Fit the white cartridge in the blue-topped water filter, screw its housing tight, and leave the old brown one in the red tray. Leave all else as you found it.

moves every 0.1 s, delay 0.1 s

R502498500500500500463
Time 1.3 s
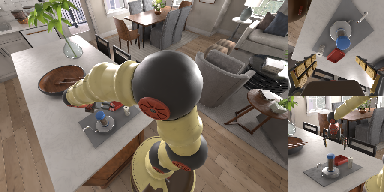C551 R433651346506591540400502510132e510532280

R501499500500504502500
R501499499500511505500
R500499499499522510500
R499498499498532514500
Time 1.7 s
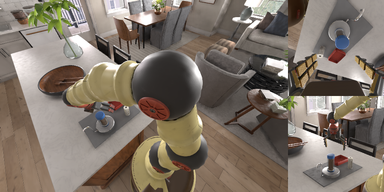C551 R433651346506592540402497522126e510532280

R499498499498538516500
R499498499498541516500
R499497498498541516500
R498497498498541516500
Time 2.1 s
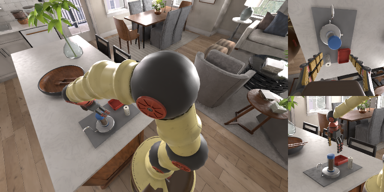C551 R432650346505594534434478572095e510532281

R498497498498542515500
R498497498498542514500
R498497499498542513500
R499497499498542513500
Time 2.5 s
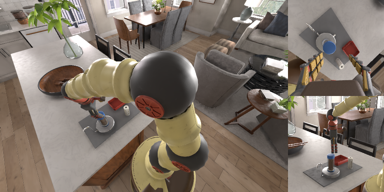C551 R430650345504596529497471596095e509533281

R499497498497543512500
R498496498497543512500
R498497498498542511500
R498497498498543510500
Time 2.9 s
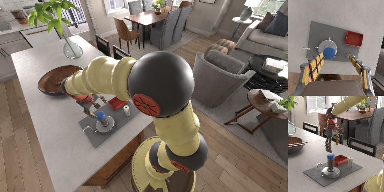C551 R429649344503597523561480577095e508533282

R498497498497543510500
R498498498497543510500
R499498499497543509500
R499498499497543508500
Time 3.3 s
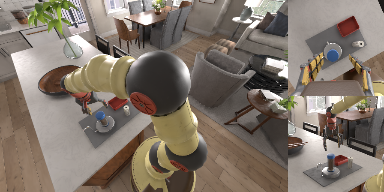C551 R427649343502598518597494523095e507534283

R498499498496544507500
R498500498496544507500
R499500498497544506500
R499500498497544505500
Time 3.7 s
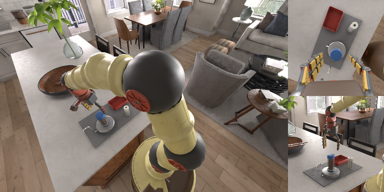C551 R426649342502599511590503457095e506534284

R499501498496544505500
R499502499496544505500
R499502499497543504500
R499502499497543503500
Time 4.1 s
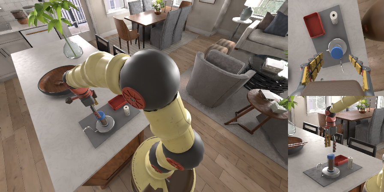C551 R425650342501600505543505410095e504535286

R499503499496540502500
R500503499497533501500
R501502499498523501500
R501501499499513501500
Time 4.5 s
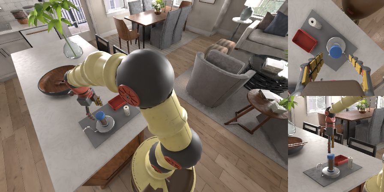C551 R424652341500600501488501401095e502535288

R502499499499506500500
R502499500500502500500
hold
hold
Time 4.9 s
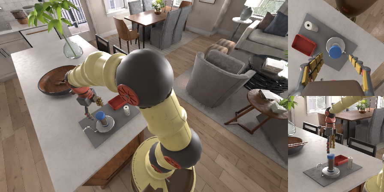C551 R424653341500600500479500402095e502536288

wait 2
R502498500
R503497500
hold
R502497500
hold
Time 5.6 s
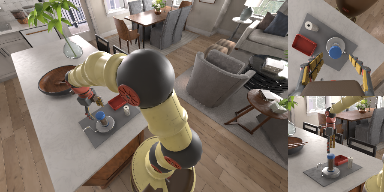C551 R424652341500600500480500402095e502535288

hold
R502505500500500500486
R503513500
R503522501
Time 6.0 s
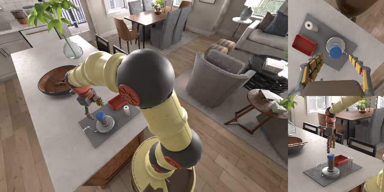C551 R424653341500600500480500402095e502536288

R503526501500501500500
R503526501
R503522501
R503514500
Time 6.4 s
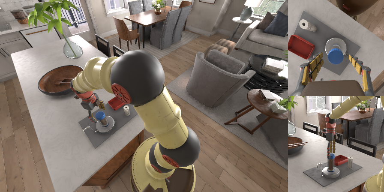C551 R425664341501600500479500402095e498538291

R502506500
R502501500501500501460
R502500500500500500460
R501498500500500500460
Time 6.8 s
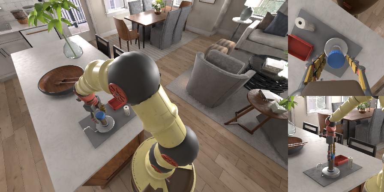C551 R425669341500600501479501402075e497539292

R501498500500500500460
R502498500500500500460
R502498500500500500490
R502499500500499500490
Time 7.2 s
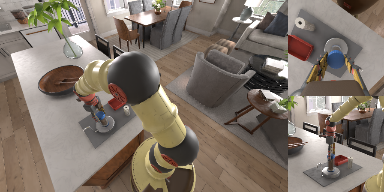C551 R425669341501600500479500402057e496539292

R502501500500496500490
R502503500500490500500
R502503500500477500500
R502503500500466500500
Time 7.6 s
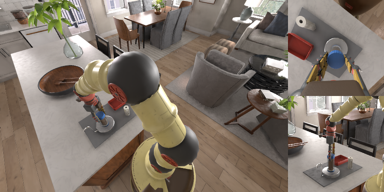C551 R425669342500600500485500401056e496539292

R502503500500455500500
R502503500500447500500
R502503500501445500500
R502502500501445500500
